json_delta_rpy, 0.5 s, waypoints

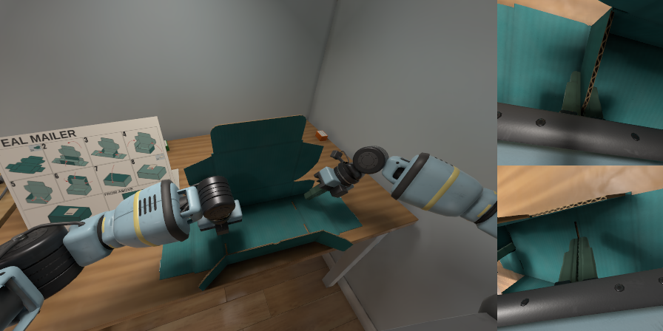R 535 -261 856, 17 54 -83, 11 -84 -52, 0. L 486 30 817, 23 3 -97, 13 -99 0, 2. Base. Head -8 42. Camera 190 -12 1326, 74 -10 -67, -14 -99 0

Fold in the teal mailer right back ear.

{"right": {"position": {"x": 70.8, "y": -63.0, "z": -6.4}, "rotation": {"roll": 23.0, "pitch": -0.9, "yaw": -4.0}}, "left": {"position": {"x": 2.4, "y": 1.8, "z": -15.9}, "rotation": {"roll": 0.1, "pitch": 0.9, "yaw": -0.1}, "grip": 0.00}, "head": {"pan": -0.1, "tilt": 0.0}}
